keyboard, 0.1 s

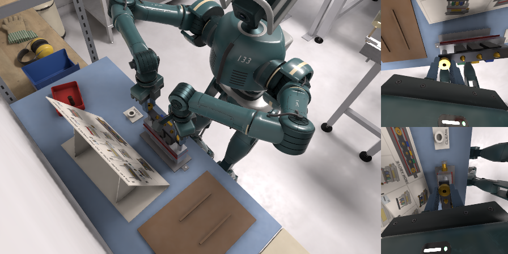R -100 798 617, -1 100 -1, 64 1 77, 26. L 15 799 490, 0 100 -1, -38 1 93, 25. Base. Camera 984, 5 83 55, 100 -6 0

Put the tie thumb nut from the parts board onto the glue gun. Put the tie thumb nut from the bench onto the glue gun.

R> f1 x7 L> x6
